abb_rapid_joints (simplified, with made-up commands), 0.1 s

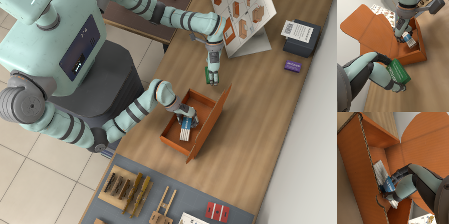R joints 31 2 -51 91 13 -107 69, 443 12 47, 14 -36 -92, 96 28 3, 30, tips 11 13 104, 18 55 105, 3 55 106. L joints 20 23 1 106 89 -109 -6, 455 213 118, 2 -2 -100, -50 87 -3, 65, tips 12 -2 105, 17 -79 106, 4 -80 105. Torso joints 264. Base. Camera 632 -309 1212, -23 27 -94, 90 43 -9
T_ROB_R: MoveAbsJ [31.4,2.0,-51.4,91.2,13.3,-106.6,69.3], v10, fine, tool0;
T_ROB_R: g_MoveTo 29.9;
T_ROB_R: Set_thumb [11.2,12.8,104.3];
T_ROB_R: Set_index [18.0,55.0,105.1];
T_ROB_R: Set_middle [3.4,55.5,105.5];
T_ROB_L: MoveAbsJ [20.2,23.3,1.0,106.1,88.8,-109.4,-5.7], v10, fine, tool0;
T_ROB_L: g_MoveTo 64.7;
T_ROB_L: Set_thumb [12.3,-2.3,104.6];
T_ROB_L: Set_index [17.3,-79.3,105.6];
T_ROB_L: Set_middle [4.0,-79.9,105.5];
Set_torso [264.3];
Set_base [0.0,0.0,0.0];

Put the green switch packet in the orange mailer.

T_ROB_R: MoveAbsJ [31.2,2.9,-53.4,88.0,11.6,-101.8,70.3], v200, fine, tool0;
T_ROB_R: g_MoveTo 15.4;
T_ROB_R: Set_thumb [13.6,33.8,100.2];
T_ROB_R: Set_index [17.3,43.2,101.3];
T_ROB_R: Set_middle [3.6,48.4,103.2];
T_ROB_L: MoveAbsJ [21.4,24.2,-0.7,104.8,92.8,-111.1,-7.9], v80, fine, tool0;
T_ROB_L: g_MoveTo 49.8;
T_ROB_L: Set_thumb [12.9,-22.4,103.7];
T_ROB_L: Set_index [15.9,-66.2,106.3];
T_ROB_L: Set_middle [4.4,-72.9,105.4];
Set_base [0.1,0.0,0.0];
